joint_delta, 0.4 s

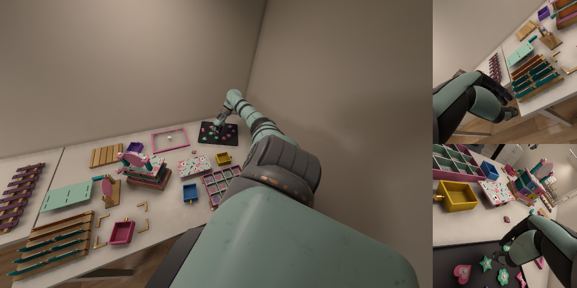R joints 14 60 13 47 130 -119 -66, 340 -594 72, 1 2 -100, 35 94 2, 6, tips 13 26 105, 13 52 105, 5 37 62. L joints 20 15 8 128 80 -136 44, 423 238 195, 0 0 -100, -93 38 0, 14, tips 13 -26 105, 17 -52 106, 3 -52 106. Torso joints 310. Base. Head -59 46. Camera 65 -70 637, 31 -59 -75, -85 -52 5

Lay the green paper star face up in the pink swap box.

R547488492419445531451499t500500500i500500500m500500499 L500500500501501499501501t500500500i500499500 B500500500 E500500
